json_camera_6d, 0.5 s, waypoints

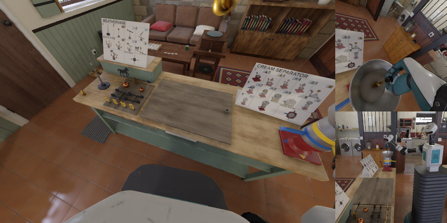R 768 -21 371, 1 60 80, 98 -15 10, 13, tips 14 30 124, 25 58 126, 6 58 125, -10 43 56, -22 42 51. Base. Camera 677, -1 -60 -80
{"arm": {"position": [0.768, -0.021, 0.371], "rotation": [-0.184, -0.787, 0.589, 0.983, -0.153, 0.102], "gripper": 0.013, "thumb": [0.014, 0.030, 0.124], "index": [0.025, 0.058, 0.126], "middle": [0.006, 0.058, 0.125], "ring": [-0.010, 0.043, 0.056], "little": [-0.022, 0.042, 0.051]}, "base": [0.000, 0.000, 0.000]}

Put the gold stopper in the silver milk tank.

{"arm": {"position": [0.767, -0.012, 0.381], "rotation": [-0.183, -0.787, 0.589, 0.983, -0.153, 0.102], "gripper": 0.000, "thumb": [0.018, 0.048, 0.119], "index": [0.022, 0.046, 0.121], "middle": [0.005, 0.052, 0.122], "ring": [-0.010, 0.042, 0.057], "little": [-0.022, 0.042, 0.051]}, "base": [0.000, 0.000, 0.000]}
